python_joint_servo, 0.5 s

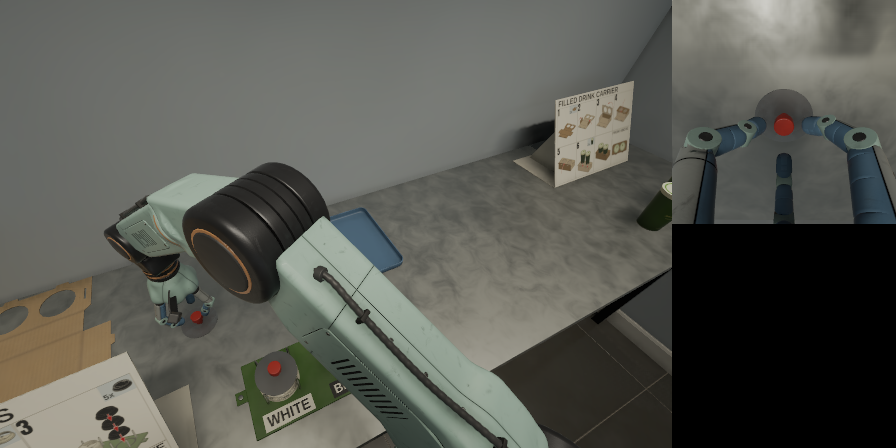R joints -33 45 74 -5 55 -24, 496 330 60, -1 0 -100, 50 86 -1, 43, tips 0 -29 147, 26 14 147, -26 15 147. Torso joints 282. Base. Camera 45 176 685, 64 -30 -71, -42 -91 0
arm.servo_j([-0.573, 0.786, 1.296, -0.083, 0.962, -0.427])
arm.gripper.move(0.043)
arm.move_thumb(0.000, -0.029, 0.147)
arm.move_index(0.026, 0.014, 0.147)
arm.move_middle(-0.026, 0.015, 0.147)
torso.move(0.282)
base.move(0.000, 0.000, 0.000)

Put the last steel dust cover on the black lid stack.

arm.servo_j([-0.569, 0.836, 1.292, -0.086, 0.916, -0.426])
arm.gripper.move(0.015)
arm.move_thumb(0.000, -0.015, 0.146)
arm.move_index(0.014, 0.007, 0.146)
arm.move_middle(-0.012, 0.007, 0.146)
